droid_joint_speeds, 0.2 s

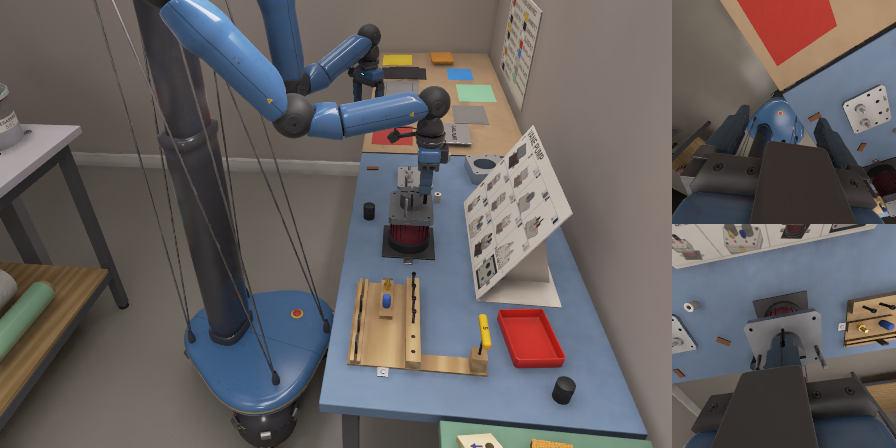R joints -29 31 67 -1 -98 14, 551 40 998, 0 -2 -100, 25 -97 2, 5. L joints 62 -1 112 0 -111 0, 239 516 1002, 0 0 -100, 88 -47 0, 94. Torso joints 845. Base. Camera 742 -1010 1650, -31 75 -59, 93 37 -3

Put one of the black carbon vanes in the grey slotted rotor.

[-0.01, 0.06, -0.14, -0.03, 0.01, 0.01, 0.93, 0.00, 0.00, 0.00, 0.00, 0.00, 0.00, 0.00, 0.000, 0.000, 0.000, 0.00]
